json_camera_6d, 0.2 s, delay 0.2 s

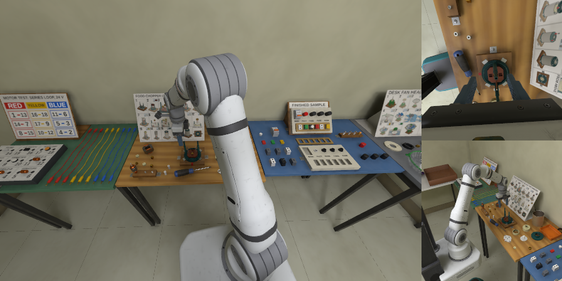R -150 -8 776, 0 71 71, -3 -71 71, 59. Base. Camera 710, 0 -71 -71
{"arm": {"position": [-0.150, -0.008, 0.776], "rotation": [-1.000, 0.022, -0.022, -0.031, -0.707, 0.707], "gripper": 0.059}, "base": [0.000, 0.000, 0.000]}

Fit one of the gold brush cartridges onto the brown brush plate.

{"arm": {"position": [-0.248, 0.017, 0.767], "rotation": [-0.999, 0.022, -0.024, -0.032, -0.705, 0.708], "gripper": 0.030}, "base": [0.000, 0.000, 0.000]}
